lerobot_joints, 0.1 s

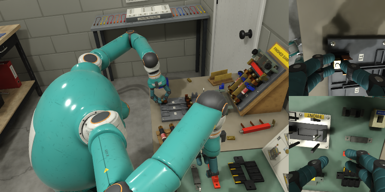R joints 122 120 -80 126 114 -99 -49, 329 -406 173, -1 0 -100, 13 99 0, 28, tips 0 -23 145, 12 22 147, -12 22 147. L joints 98 65 -65 136 83 -89 -104, 382 122 41, 16 -4 -99, 94 -31 16, 7, tips 0 13 145, 12 -12 146, -12 -11 145. Torso joints 408. Base. Camera 82 -789 772, 18 79 -59, 95 -30 -11
{"right_j1.pos": 121.9, "right_j2.pos": 120.2, "right_j3.pos": -79.9, "right_j4.pos": 125.7, "right_j5.pos": 113.8, "right_j6.pos": -98.7, "right_j7.pos": -48.6, "right_grip.pos": 22, "right_thumb_x.pos": 0.0, "right_thumb_y.pos": -23.3, "right_thumb_z.pos": 145.4, "right_index_x.pos": 11.5, "right_index_y.pos": 21.7, "right_index_z.pos": 146.6, "right_middle_x.pos": -11.5, "right_middle_y.pos": 21.7, "right_middle_z.pos": 146.6, "left_j1.pos": 98.3, "left_j2.pos": 64.5, "left_j3.pos": -65.1, "left_j4.pos": 136.1, "left_j5.pos": 83.4, "left_j6.pos": -89.0, "left_j7.pos": -104.3, "left_grip.pos": 6, "left_thumb_x.pos": 0.0, "left_thumb_y.pos": 13.3, "left_thumb_z.pos": 144.7, "left_index_x.pos": 11.5, "left_index_y.pos": -11.6, "left_index_z.pos": 145.8, "left_middle_x.pos": -11.5, "left_middle_y.pos": -10.5, "left_middle_z.pos": 145.1, "t1.pos": 407.5, "forward.pos": 0.0, "left.pos": 0.0, "turn_left.pos": 0.0}

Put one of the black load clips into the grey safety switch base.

{"right_j1.pos": 122.0, "right_j2.pos": 120.3, "right_j3.pos": -79.9, "right_j4.pos": 125.8, "right_j5.pos": 113.8, "right_j6.pos": -98.8, "right_j7.pos": -48.6, "right_grip.pos": 22, "right_thumb_x.pos": 0.0, "right_thumb_y.pos": -23.2, "right_thumb_z.pos": 145.4, "right_index_x.pos": 11.5, "right_index_y.pos": 21.5, "right_index_z.pos": 146.9, "right_middle_x.pos": -11.5, "right_middle_y.pos": 21.5, "right_middle_z.pos": 146.9, "left_j1.pos": 98.6, "left_j2.pos": 64.4, "left_j3.pos": -65.0, "left_j4.pos": 136.0, "left_j5.pos": 84.1, "left_j6.pos": -89.3, "left_j7.pos": -104.3, "left_grip.pos": 0, "left_thumb_x.pos": 0.0, "left_thumb_y.pos": 5.9, "left_thumb_z.pos": 142.0, "left_index_x.pos": 11.5, "left_index_y.pos": -6.4, "left_index_z.pos": 144.1, "left_middle_x.pos": -11.5, "left_middle_y.pos": -5.9, "left_middle_z.pos": 143.8, "t1.pos": 407.6, "forward.pos": -0.1, "left.pos": 0.1, "turn_left.pos": 0.0}
